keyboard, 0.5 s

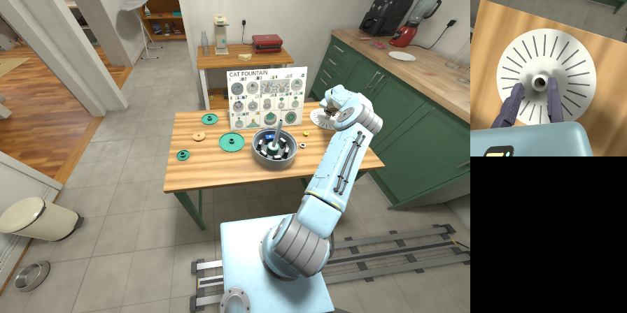R 571 581 752, 46 82 35, 61 0 -79, 41. Base. Camera 1491, 0 80 60, 100 0 0

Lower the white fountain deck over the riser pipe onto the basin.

> f26 w2
